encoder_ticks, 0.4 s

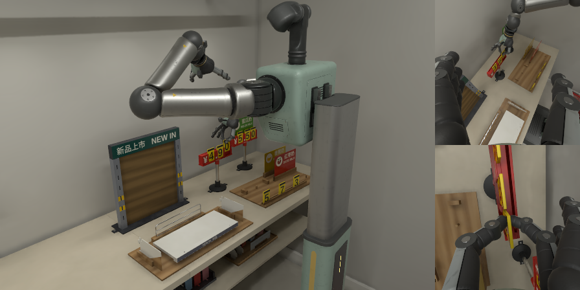R joints 78 50 -87 87 -65 -2 129, 614 -259 268, 19 26 -95, 98 -11 17, 0, tips 0 -8 144, 23 78 145, 0 8 146, -23 78 145. L joints 89 64 -39 140 -64 18 -153, 416 72 682, 37 -77 -52, -92 -40 -6, 126, tips 0 76 145, 23 -74 147, 0 -74 147, -23 -74 147. Torso joints 940. Base. Camera -582 1177 898, 62 -71 -33, -76 -65 -2
2930,2619,1058,3035,1307,2028,3519,0,0,-8,144,23,78,145,0,8,146,-23,78,145,3058,2771,1599,3641,1324,2249,306,126,0,76,145,23,-74,147,0,-74,147,-23,-74,147,940,0,0,2048

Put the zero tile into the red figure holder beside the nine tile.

2908,2612,1054,3023,1329,2017,3513,1,0,-5,142,23,78,145,0,3,144,-23,77,145,3058,2771,1599,3642,1324,2249,306,126,0,76,145,23,-74,147,0,-74,147,-23,-74,147,940,0,0,2048
